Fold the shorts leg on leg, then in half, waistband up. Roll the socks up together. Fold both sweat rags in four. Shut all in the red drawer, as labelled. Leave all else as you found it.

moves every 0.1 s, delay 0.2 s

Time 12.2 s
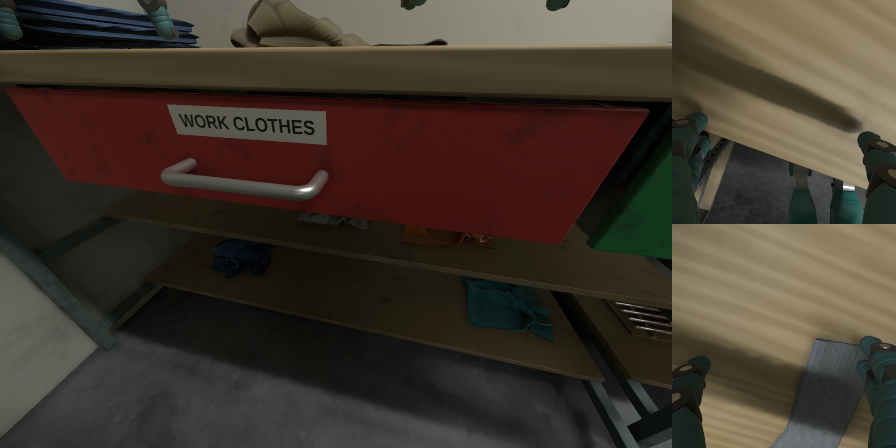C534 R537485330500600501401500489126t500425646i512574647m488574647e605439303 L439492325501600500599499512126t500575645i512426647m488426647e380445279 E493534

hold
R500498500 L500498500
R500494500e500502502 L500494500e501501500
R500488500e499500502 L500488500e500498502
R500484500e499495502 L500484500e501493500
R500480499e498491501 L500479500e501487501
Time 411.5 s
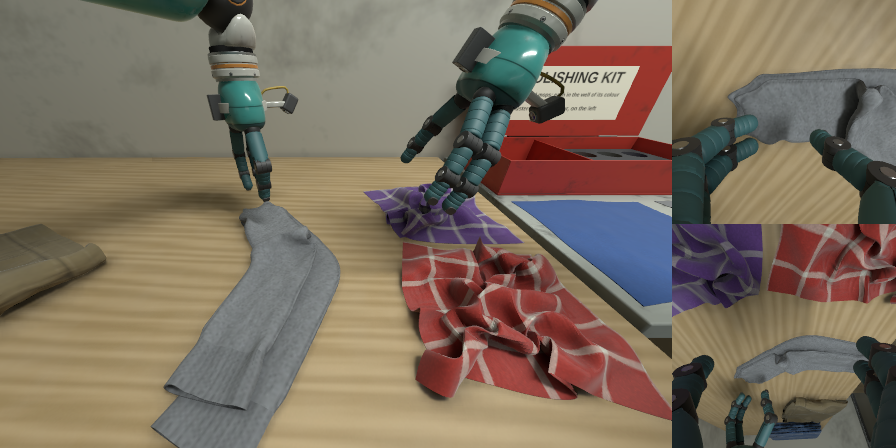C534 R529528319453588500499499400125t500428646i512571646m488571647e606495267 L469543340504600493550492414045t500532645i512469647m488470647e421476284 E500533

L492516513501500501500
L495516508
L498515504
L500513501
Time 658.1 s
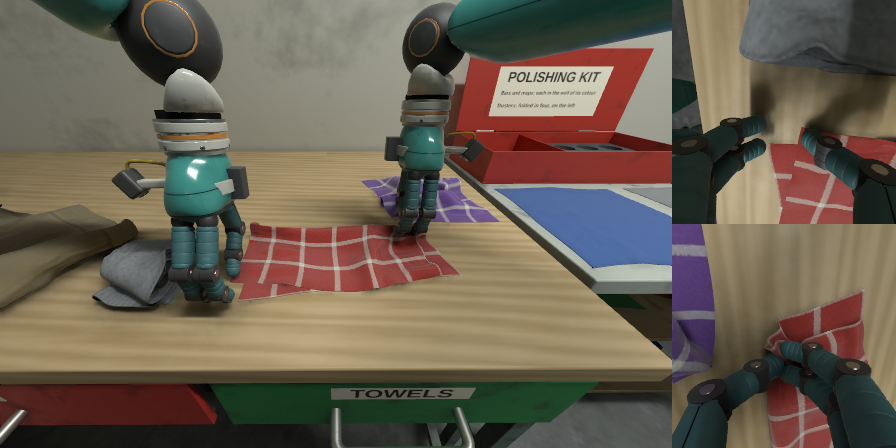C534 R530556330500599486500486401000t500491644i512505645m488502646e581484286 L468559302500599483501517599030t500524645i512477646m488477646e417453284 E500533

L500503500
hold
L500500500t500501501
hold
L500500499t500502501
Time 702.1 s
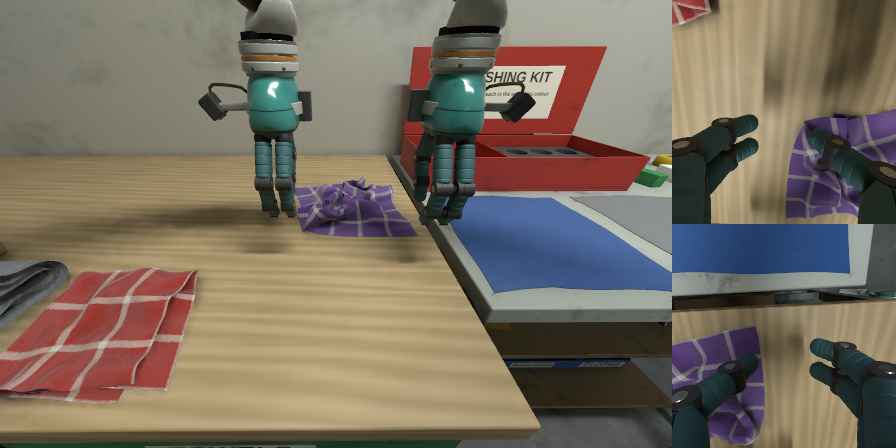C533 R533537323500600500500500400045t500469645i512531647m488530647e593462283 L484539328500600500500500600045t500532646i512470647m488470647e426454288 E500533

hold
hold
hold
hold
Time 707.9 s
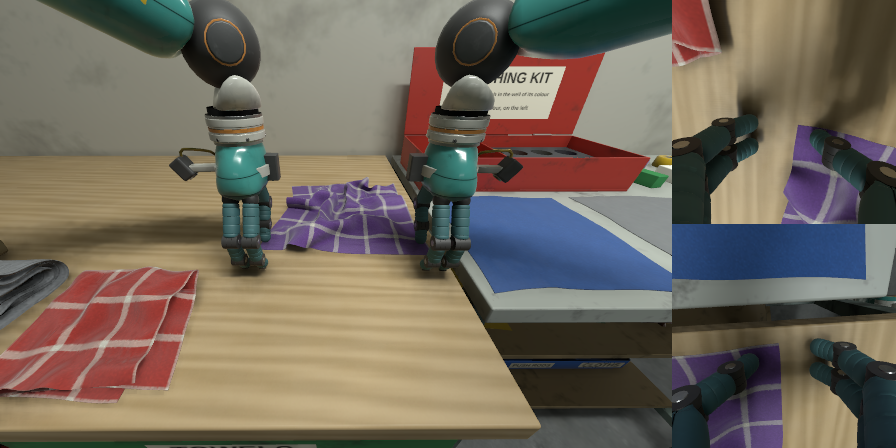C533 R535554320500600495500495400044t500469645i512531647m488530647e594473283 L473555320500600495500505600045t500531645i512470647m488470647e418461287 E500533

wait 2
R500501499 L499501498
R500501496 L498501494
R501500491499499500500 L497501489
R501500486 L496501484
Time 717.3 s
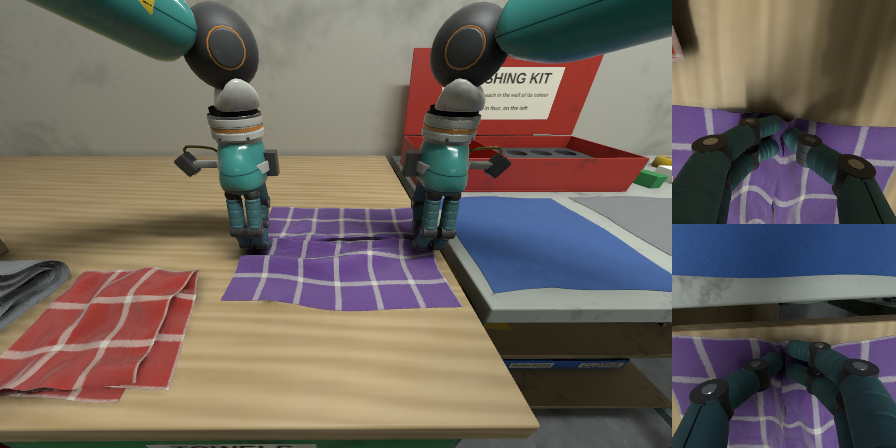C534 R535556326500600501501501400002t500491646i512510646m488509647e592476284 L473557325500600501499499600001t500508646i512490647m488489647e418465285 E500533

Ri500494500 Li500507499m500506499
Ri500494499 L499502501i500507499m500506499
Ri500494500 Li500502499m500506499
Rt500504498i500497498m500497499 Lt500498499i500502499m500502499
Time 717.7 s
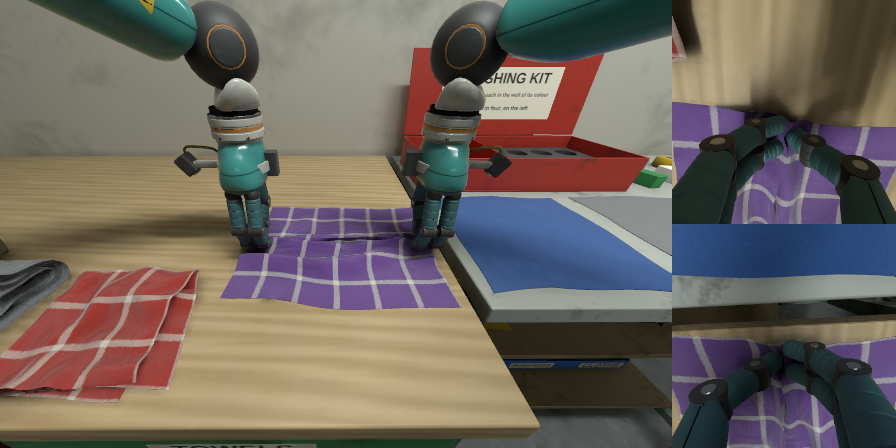C534 R535556326500600500501500400001t500489646i512507647m488509647e592476284 L473557325500600500499500600000t500511646i512495647m488493647e418465285 E500533

Rt500512494i500491495m500491496 L500503500t500489495i500508496m500507496
Rt500520490i500486492m500485493 L500503500t500482491i500514493m500513493
Rt500521489i500484492m500484492 Lt500477488i500518491m500517491
hold
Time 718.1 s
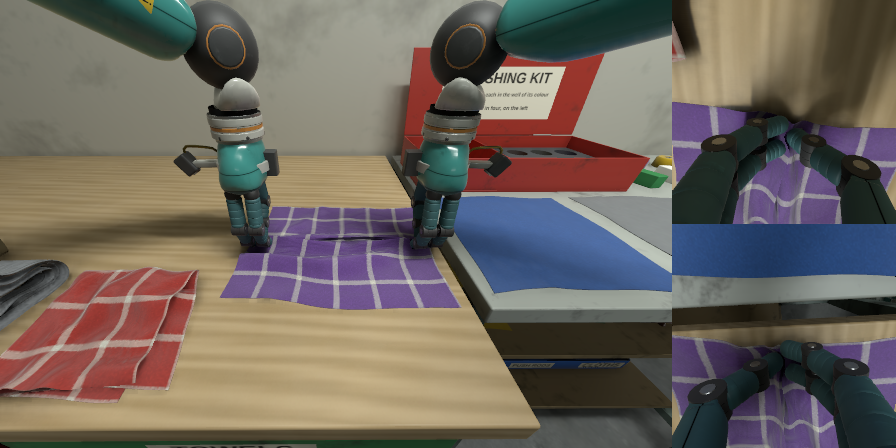C534 R535556326500600500501500400000t500491644i512505646m488507646e592476284 L473557325500600501499499600000t500510645i512496647m488495647e418465285 E500533

Rt500519490m500485493
L499504500
hold
hold
L500503500
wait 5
R500501500 L499501500
R500498500 L500498500
R500494500 L500494500t500481490
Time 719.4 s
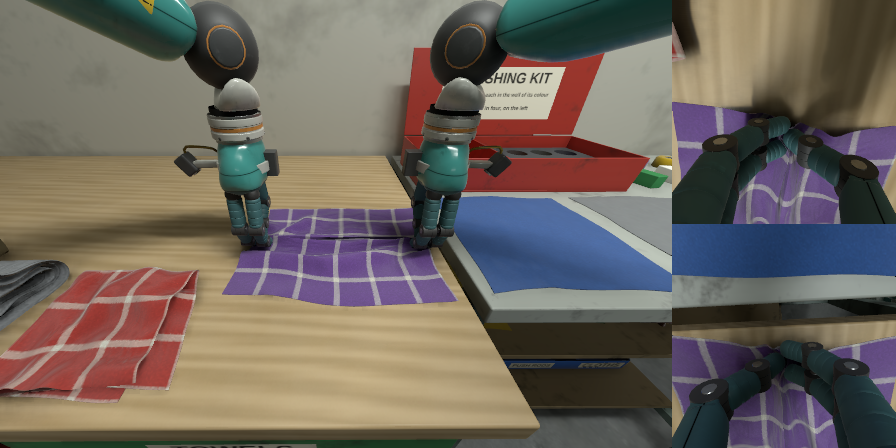C534 R535556326500600501501501400000t500492644i512505646m488507646e592476284 L473557325500600501499499600000t500508644i512497646m488496646e418465285 E500533

R500490500500499500500 L500490500
R500488500 L500488500
R500488500 L500488500
R500489500 L500489500
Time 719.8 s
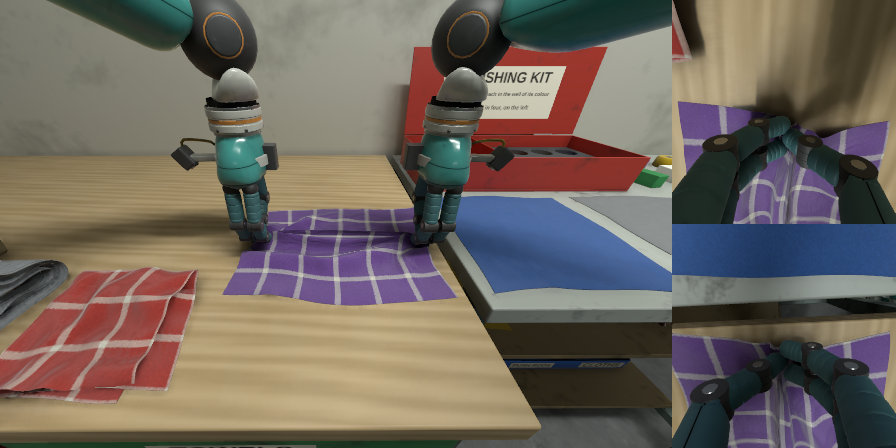C533 R535551326500600500500500400000t500493644i512505646m488506646e592473283 L472553326500600500500500600000t500508644i512497646m488496646e417461286 E500533

R500490500 L500489499499500500500
R499490500499500500500 L500489499
R499489500 L500489500
R500491500 L500492500
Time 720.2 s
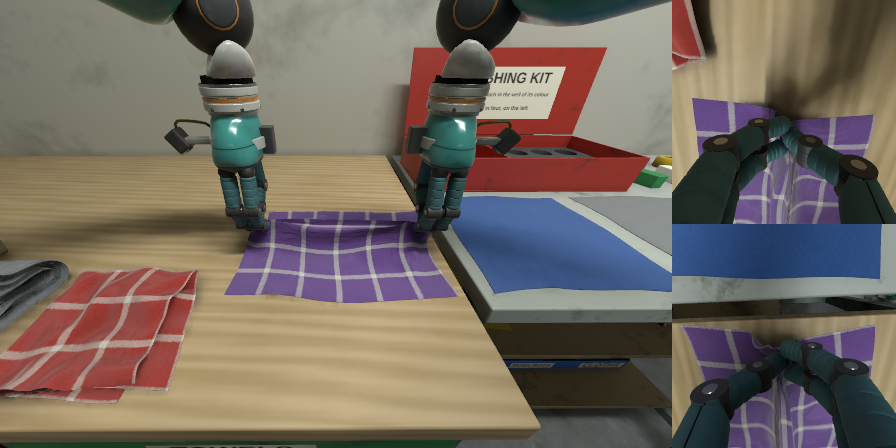C533 R535546326500600500500500400000t500493644i512505646m488506646e593470283 L472547326500600500500500600000t500508644i512497646m488496646e416459286 E500533

R500494500 L500494500
hold
hold
hold
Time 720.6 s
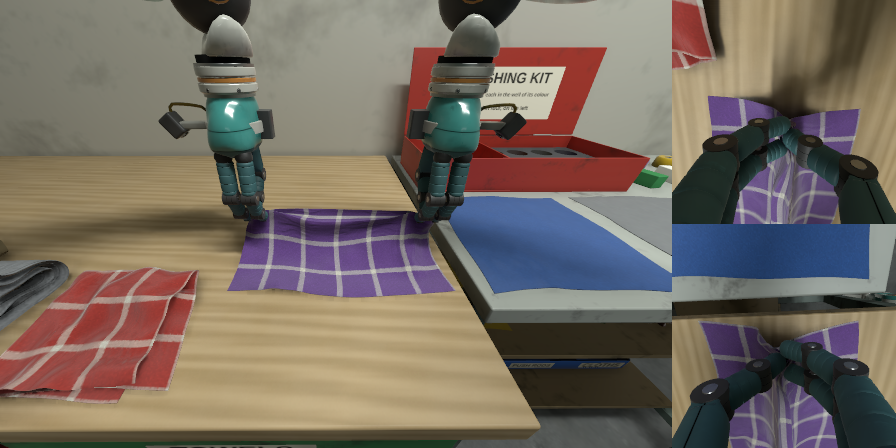C533 R535542326500600500500500400000t500493644i512505646m488506646e593468283 L472543326500600500500500600000t500508644i512497646m488496646e416456286 E500533

hold
hold
L500501500
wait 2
R500497499 L500497500
R501492499 L500492499
R501486498 L501485498
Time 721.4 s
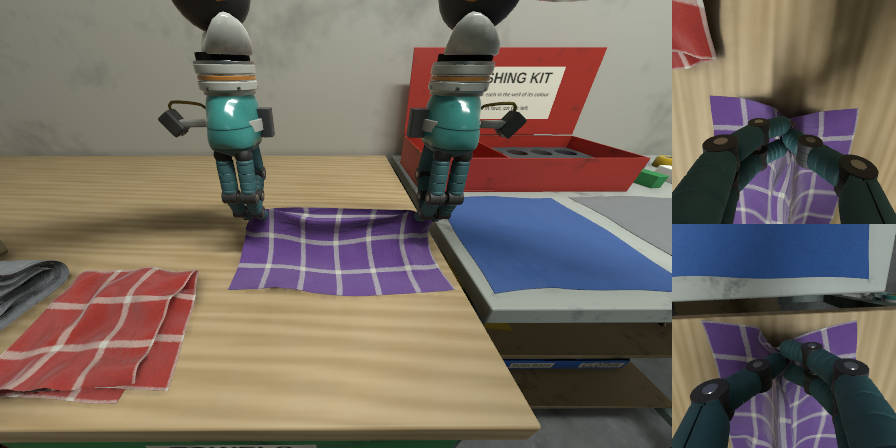C533 R534542326500600500500500400000t500493644i512505646m488506646e593468283 L472543326500600500500500600000t500508644i512497646m488496646e416456286 E500533

R502483497 L501482497
R502482496500501500500 L501482496
R501482494 L500483495
R500483493 L500484493
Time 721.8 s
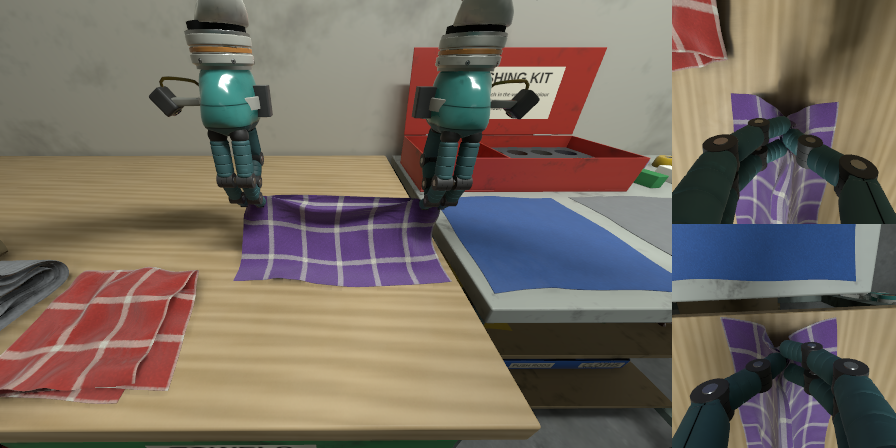C533 R535535325500600500500500400000t500493644i512505646m488506646e595465282 L473536325500600500500500600000t500508644i512497646m488496646e415452285 E500533

R500484492e504488498 L500484491
R500485490 L500485489
R500485487 L500485487
R500486485 L500486486
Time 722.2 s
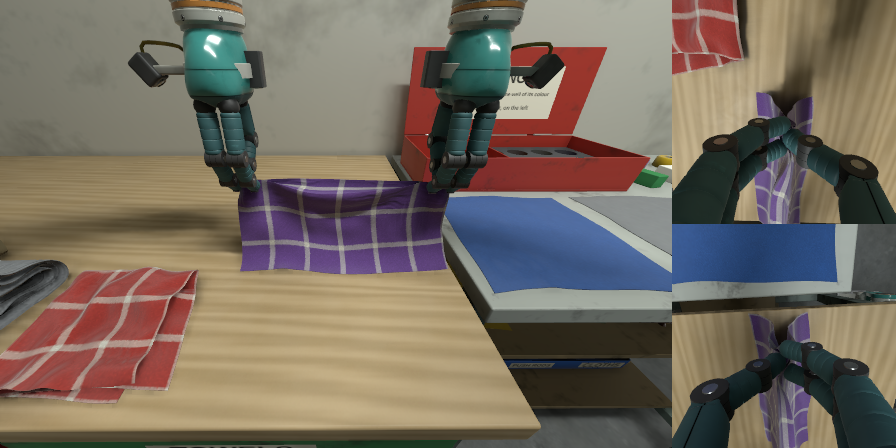C533 R535528322500600500500500400000t500493644i512505646m488506646e597461281 L473529322500600500500500600000t500508644i512497646m488496646e413449283 E500533

R501489484 L500488485
R500492484 L500492484
R500493484 L500493484
R500494483 L501494483e496490495
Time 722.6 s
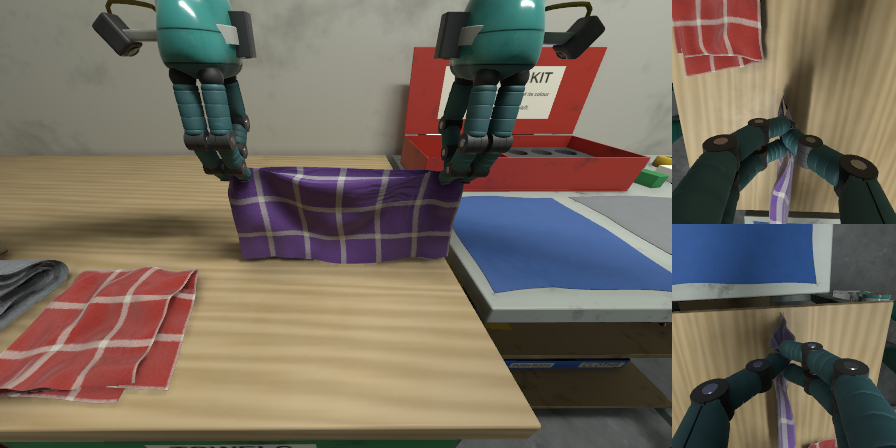C533 R535523315500600500500500400000t500493644i512505646m488506646e600457279 L473524315500600500500500600000t500508644i512497646m488496646e410444281 E500533

R500494482 L500495482
R500495482 L500496481
R500496481 L500496481
R500497481 L500497481
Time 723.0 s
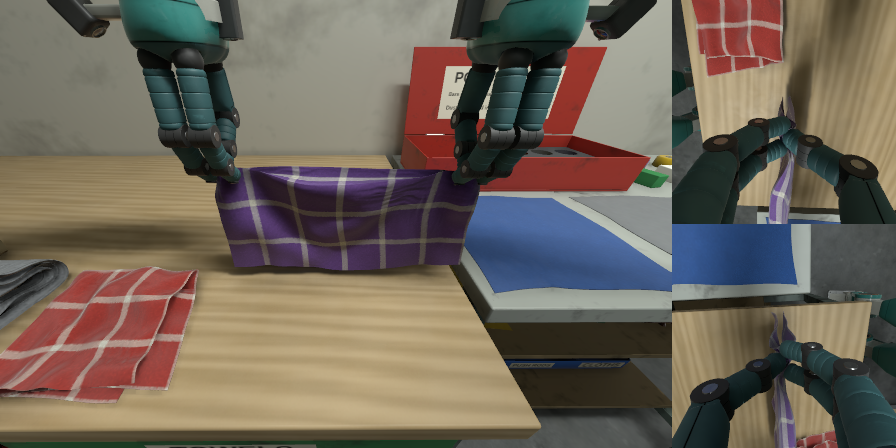C533 R535520308500600500499500400000t500493644i512505646m488506646e602455277 L473521308500600500500500600000t500508644i512497646m488496646e408441279 E500533

R500498481 L500498481
R500500481e504495496 L500500481
R500501481 L500501481
R500502481499500500500 L500502482
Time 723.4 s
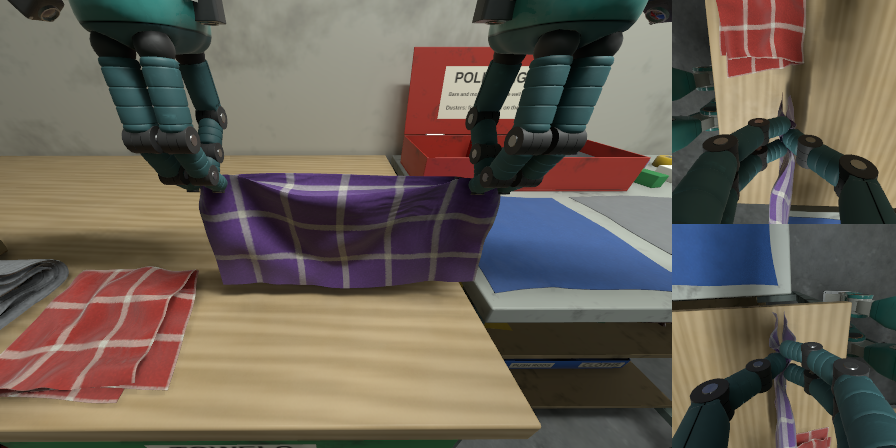C533 R535519299500600500500500400000t500493644i512505646m488506646e605454276 L473520299500600500500500600000t500508644i512497646m488496646e405439277 E500533

R500504482 L501504483
R500504486 L501504486
R500503490 L500503489
R500501494
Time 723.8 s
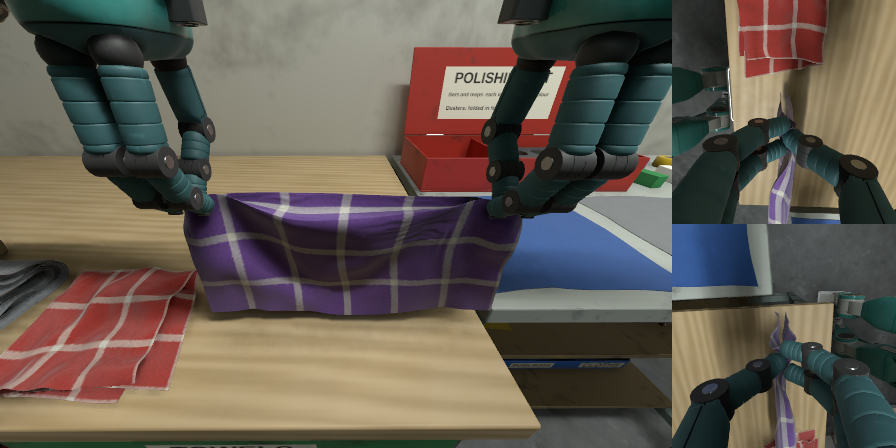C533 R535520291500600500500500400000t500493644i512505646m488506646e607453274 L473521291500600500500500600000t500508644i512497646m488496646e404438276 E500533

hold
L500500500
hold
hold
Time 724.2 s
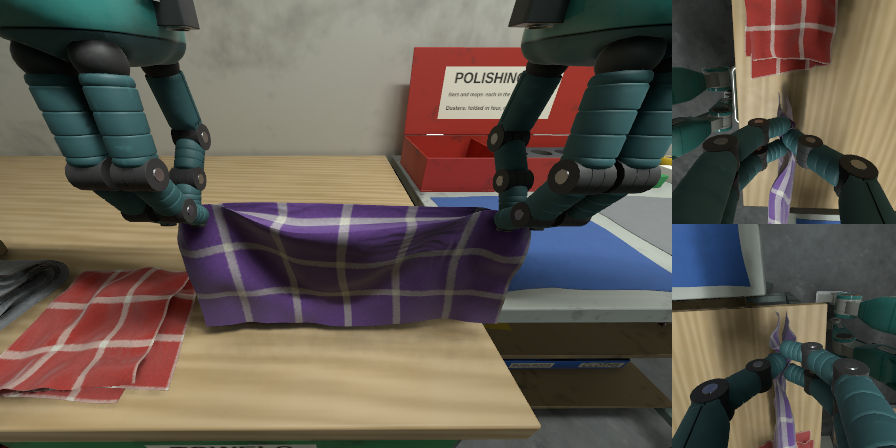C533 R535521289500600500500500400000t500493644i512505646m488506646e607454274 L473522289500600500500500600000t500508644i512497646m488496646e404438276 E500533

hold
hold
R500500501
hold
hold
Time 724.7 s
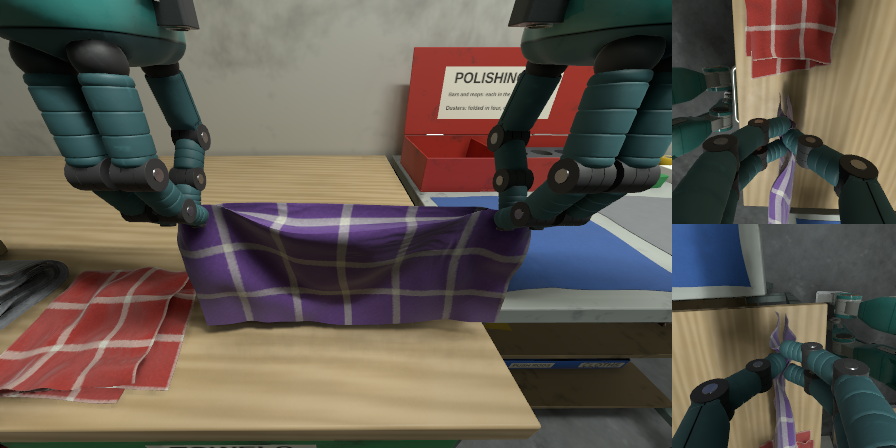C533 R535521289500600500500500400000t500493644i512505646m488506646e607454274 L473522289500600499500501600000t500508644i512497646m488496646e404438276 E500533

hold
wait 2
R500503501 L500502501
R501506502499500500500 L499506503499499500500
R501510505497500500500 L499510505497499500500
